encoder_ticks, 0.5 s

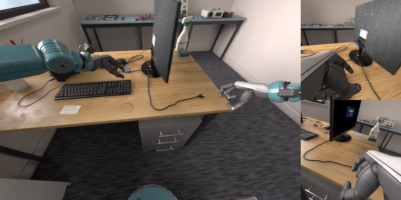R joints 67 104 -58 127 100 -34 31, 461 -339 115, 0 47 -88, 100 0 1, 20, tips 17 23 107, 17 71 108, 6 43 74. L joints 122 46 -107 103 76 -30 86, 635 82 174, 1 -69 -73, -100 -1 0, 20, tips 15 -22 124, 16 -71 126, 6 -43 74. Torso joints 144. Base. Camera 223 -8 441, 65 -7 -76, -10 -99 0
2806,3228,1390,3498,3187,1665,2400,20,17,23,107,17,71,108,6,43,74,3440,2567,826,3225,2908,1707,3029,20,15,-22,124,16,-71,126,6,-43,74,144,0,0,2048

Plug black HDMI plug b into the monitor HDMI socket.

2790,3090,1402,3337,3202,1618,2299,20,17,23,107,16,71,108,6,44,73,3385,2503,869,3280,2707,1643,3245,20,15,-22,125,15,-72,126,6,-43,74,144,0,0,2048
